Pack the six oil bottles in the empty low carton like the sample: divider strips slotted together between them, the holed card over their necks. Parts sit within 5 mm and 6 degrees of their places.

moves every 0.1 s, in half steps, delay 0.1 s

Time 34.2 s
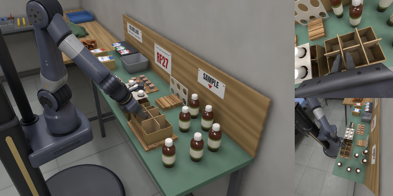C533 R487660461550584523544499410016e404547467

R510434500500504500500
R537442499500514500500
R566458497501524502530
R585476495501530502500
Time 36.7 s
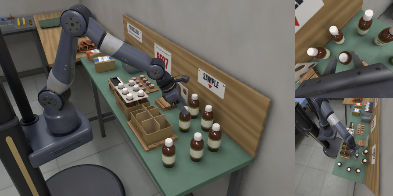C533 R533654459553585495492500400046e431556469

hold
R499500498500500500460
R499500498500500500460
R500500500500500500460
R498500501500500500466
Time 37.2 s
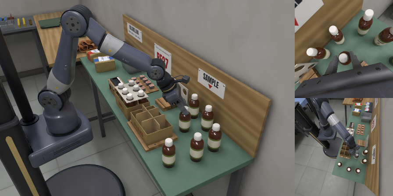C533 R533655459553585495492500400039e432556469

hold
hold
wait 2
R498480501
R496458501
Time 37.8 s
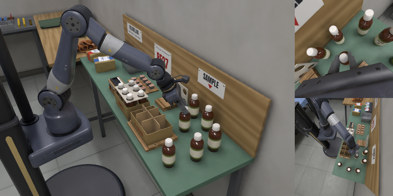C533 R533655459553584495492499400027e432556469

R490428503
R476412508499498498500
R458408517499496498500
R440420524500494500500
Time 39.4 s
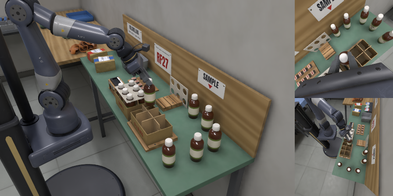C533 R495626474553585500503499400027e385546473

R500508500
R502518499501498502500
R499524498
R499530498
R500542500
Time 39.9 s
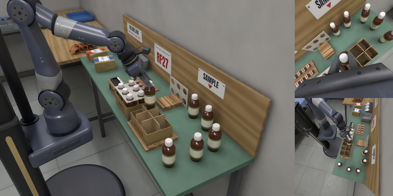C533 R495630473553585501503499400027e387546473

R500554500
R498562501
R498560501
R499554498
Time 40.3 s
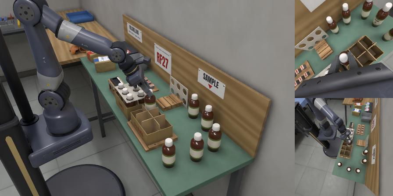C533 R495642474553585501503499400027e393546473

R499544498
R499532498
R498522501498502501515
hold
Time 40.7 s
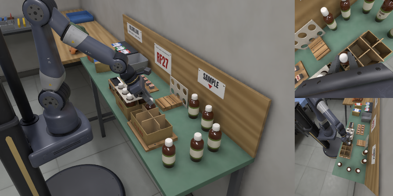C533 R495652474553585501504499400027e400546473

R500502500500500500500
hold
R499500498
hold
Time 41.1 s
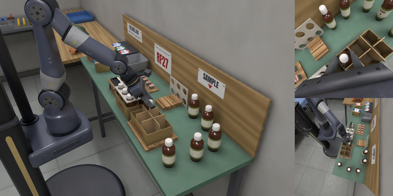C533 R495653474553585501503499400042e401546473

hold
hold
R500482500
R500460497
R503438485500504500500
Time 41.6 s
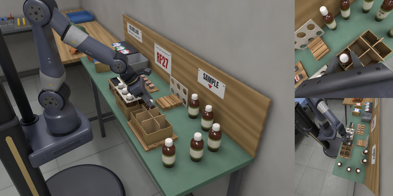C533 R495651474553585501503499400042e400546473

R507430467500508500500
R511440439500514500500
R517460414500520500504
R521480400500522500500
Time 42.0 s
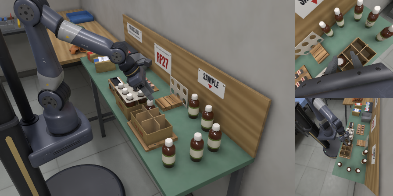C533 R497638466553585497497499400042e393546473

R522498397500524500500
R520508396500524500500
R519514397499524498500
R520516398499526498500
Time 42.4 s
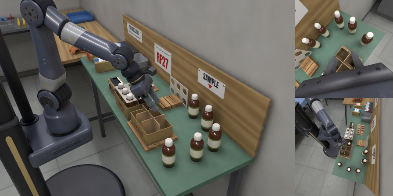C533 R502637441551585488477500403046e399546470

R520518398500526500500
R520518401500522500500
R518516413499520498500
R512514437499516498500
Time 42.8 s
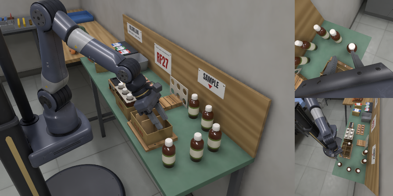C533 R506641419548585479460500408046e410549464

R509514463500510500500
R505508484
hold
hold
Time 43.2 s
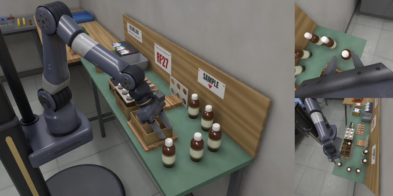C533 R508644411547585477455500411046e415551459

R498498501
hold
R502506499
R506522495498500501500
R509534493
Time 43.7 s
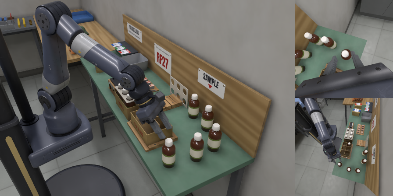C533 R508644411547585476455500411046e415551459

R509538493498500501500
R509534493
R509530495
R505520496
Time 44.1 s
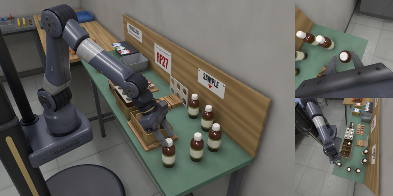C533 R510651410546585475455499411046e421553456

R502508499
hold
hold
R498498501499500498460
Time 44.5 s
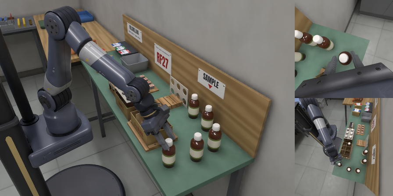C533 R511655409546585475455499411046e423554455

R500498500499500498460
R500500500500500500460
R498500501501500502464
R498500501
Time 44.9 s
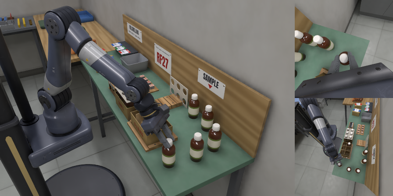C533 R511655409547585475455499411027e423554455

hold
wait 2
R498480501
R498458504
R494430512499498498500
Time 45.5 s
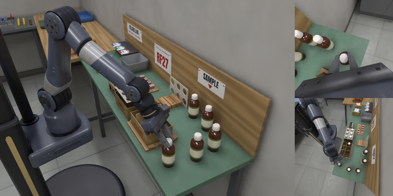C533 R511653409546585476455499411027e422554456

R487414525499494498500
R479412544499490498500
R471420560500488500500
R464434574500484500500
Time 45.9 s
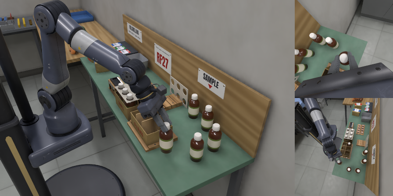C533 R509639413547585477457499410027e412549462

R458448583500482500500
R455460588500480500500
R454470591500480500500
R455478593500480500500
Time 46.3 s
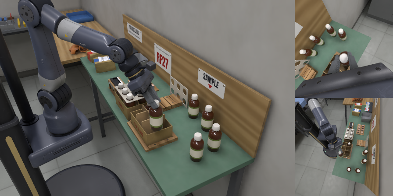C533 R500625432550585483471498404027e395546471

R455482595500478500500
R453486597501478502500
R453492592501480502500
R460502582500482500500
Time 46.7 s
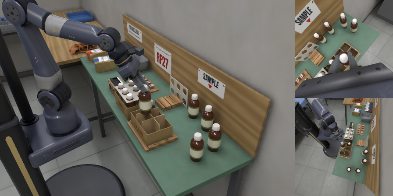C533 R490620453552585491486498401027e380546475

R467514566502484499500
R482524539
R493528513
R500518503
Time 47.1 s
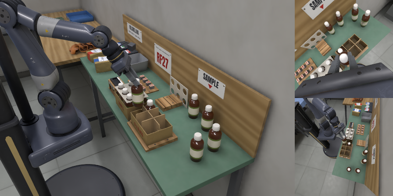C533 R483622467553585497496499400027e371547475

R500506500
hold
hold
R500508497498498501500
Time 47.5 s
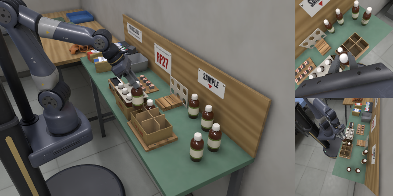C533 R482626467553585497496499400027e371547474

R502520496498496501500
R503526498
R500528500
R500540500
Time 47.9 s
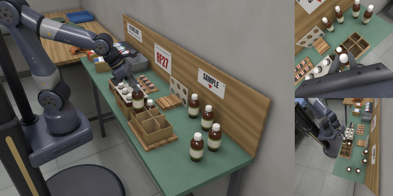C533 R483630467552585498498498400027e374547474

R500554500
R499562498
R497562500
R497558500
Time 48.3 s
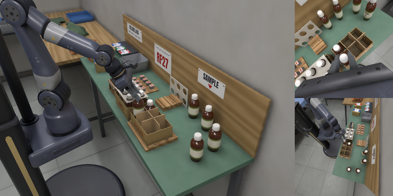C533 R483643467552585498498498400027e380546474

R500548500498500501500
R500534500
R500522500500500500515
R499510498
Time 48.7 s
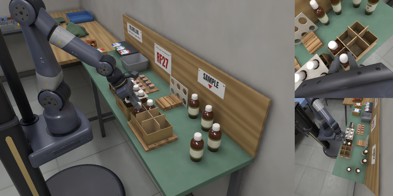C533 R482653467552585497498498400027e388546473

hold
hold
R500500500
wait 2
R500482500
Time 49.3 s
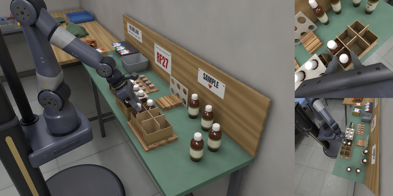C533 R482653467552585497498498400042e390546473

R504462502
R518444507
R536436510500498500500
R563446517502496499500
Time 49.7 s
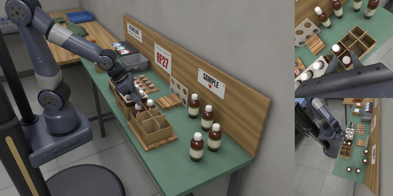C533 R485644468552585497498498400042e385546473

R586466522502496499504
R597484524502496499500
R598494525500496497500
R599502527500496497500
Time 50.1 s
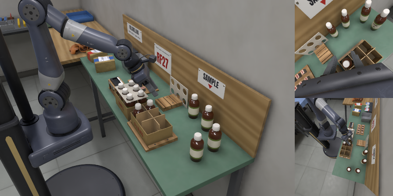C533 R504637473553585500501499400046e396546473

R599506527502494499500
R599510527502494499500
R596512527502496496500
R591512523502496496500
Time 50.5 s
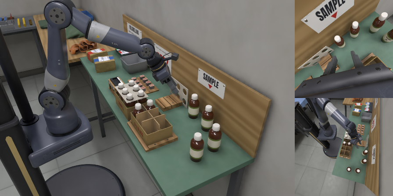C533 R526639479553585502505499400046e416550474

R582514520500496497500
R559516515
R535516509502498499500
R515508503
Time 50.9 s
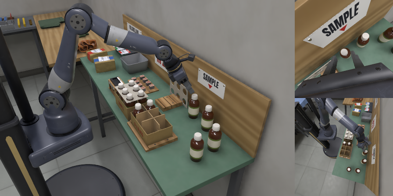C533 R542643483554584504507499400046e432556476

hold
hold
hold
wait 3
R496498498
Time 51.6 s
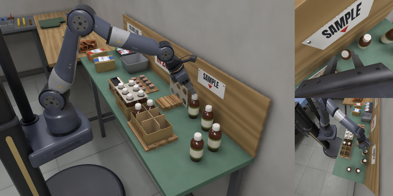C533 R543644483554584504508500400046e434558476

hold
R499498498
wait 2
R506514501499500498500
R510528500
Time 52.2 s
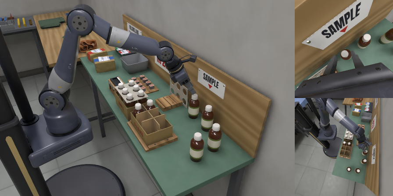C533 R543644483554584504508500400046e434557476

R513536500
R514534499
R512532499
R509524498
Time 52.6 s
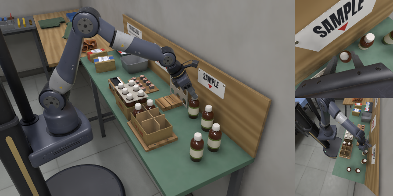C533 R546651483555584504508499400046e439561476

R504514499
hold
hold
R498498501500500500460
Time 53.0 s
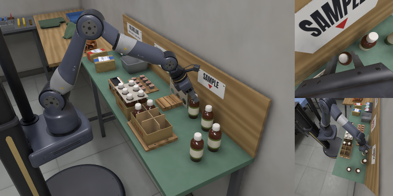C533 R547655483555584504508499400046e441562476

R498498501500500500460
R500498500500500500460
R499498498
hold
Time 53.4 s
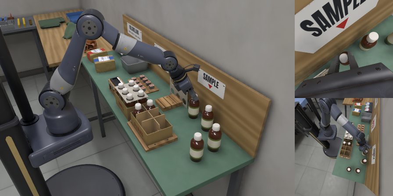C533 R547655483555584504508499400028e441562476

hold
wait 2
R497482500
R492462496
R477442490499502498500
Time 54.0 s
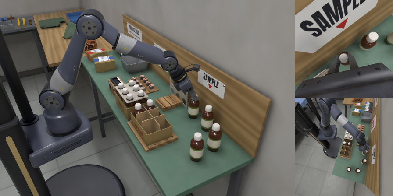C533 R547654483555584504508500400027e441562476

R460430481499506498500
R442430471500508500500
R430440465500508500500
R422448462500508500500
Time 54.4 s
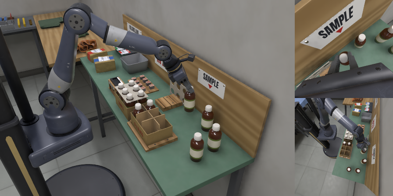C533 R541642480555583502505499400027e429555475

R420452458500508500500
R420456458500510500500
R418460460500510500500
R418464460500508500500
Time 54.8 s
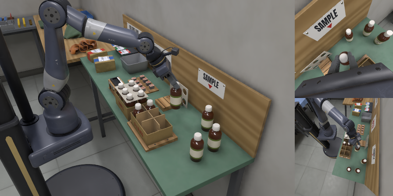C533 R522630470555583498498499400027e411548473

R421468460501508502500
R434478467501508502500
R453490476500506500500
R473508485
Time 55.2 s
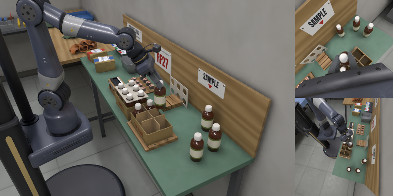C533 R505623462555584495492500400027e393546473

R491518495500502500500
R499514498
R500504500
hold
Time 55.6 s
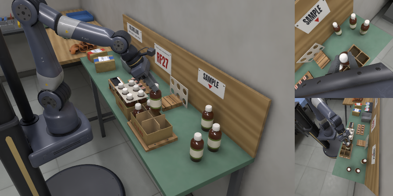C533 R502626460554584494490500401027e391546473

hold
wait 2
R503498500
hold
hold
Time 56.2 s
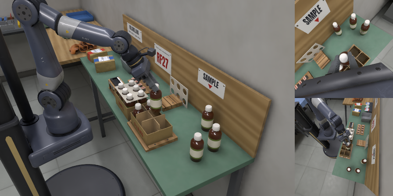C533 R502626460554584494490500401027e391546473

hold
R499510498
R498520497499498498500
R498524497
R497528500
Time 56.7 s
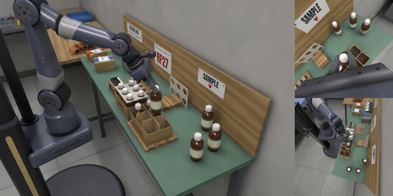C533 R502628460555583494490499400027e392546473

R500540500
R500554500
R500562500
R497562500
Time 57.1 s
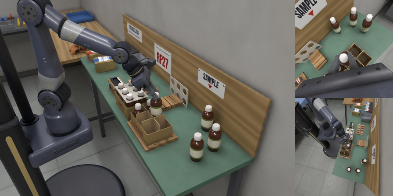C533 R502637460555583494491499400027e397546472

R497558500
R499548498
R500534500
R500522500500500500515
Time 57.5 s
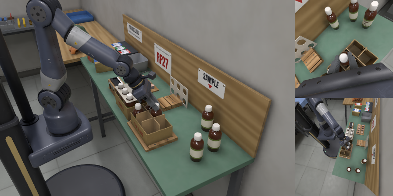C533 R502650460555583494491499400027e405547471

R498510501
R497502500
hold
R500500500
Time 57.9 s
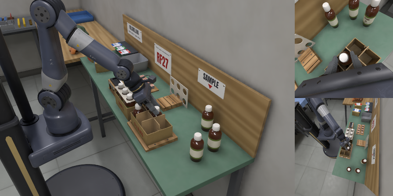C533 R502654460555583494491499400041e407547471

hold
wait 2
R500480500
R500456497
R509436485500502500500
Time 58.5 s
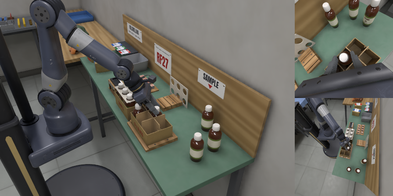C533 R502652460555583494491499400042e406547471

R522426470500506500500
R541440448501510502500
R556464429501512502504
R565490417500514500500
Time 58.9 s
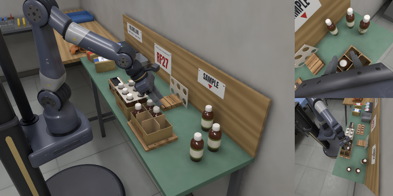C533 R507638453555583492486499401042e402547471

R564506415499516498500
R564514415499516498500
R564518415500516500500
R562520419500514500500
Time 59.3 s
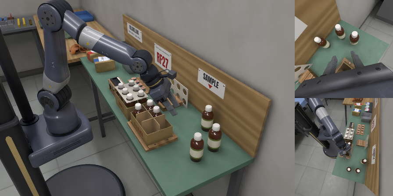C533 R521638435553584486475500403046e417550465

R556520426500512500500
R543518444499510498500
R527514466499506498500
R512506486
